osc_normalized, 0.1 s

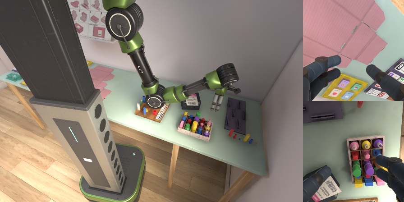R 138 -661 203, 0 0 -100, -97 25 0, 70, tips 0 -44 146, 12 42 147, -12 43 147. L 378 428 194, 17 23 -96, -28 94 17, 39, tips 0 29 145, 12 -27 146, -12 -27 146. Base. Camera -541 -443 792, 73 15 -67, 19 -98 -1

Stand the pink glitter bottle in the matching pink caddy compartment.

done
